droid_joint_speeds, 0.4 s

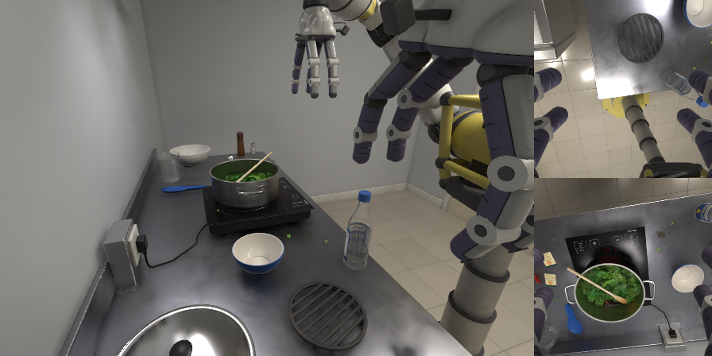R joints 148 19 -122 74 -37 99 125, 649 -187 482, 0 0 -100, -16 99 0, 202, tips 29 -117 235, 29 116 235, -29 116 235, -29 -116 235. L joints -24 131 46 93 -43 93 -44, 604 445 398, 3 -19 -98, 22 -96 19, 166, tips 29 99 235, 29 -93 235, -29 -93 235, -29 93 235. Torso joints 591. Camera 803 741 526, 0 -93 -37, -100 0 -1

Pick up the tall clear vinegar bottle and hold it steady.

[0.00, 0.00, 0.00, 0.00, 0.00, 0.00, 0.00, 0.00, 0.000, 0.000, 0.000, 0.000, 0.000, 0.000, 0.000, 0.000, 0.000, 0.000, 0.000, 0.000, -0.03, -0.39, -0.05, 0.31, 0.23, -0.44, 0.28, 0.32, 0.000, -0.028, 0.000, 0.000, 0.036, 0.000, 0.000, 0.036, 0.000, 0.000, -0.036, 0.000, 0.000]
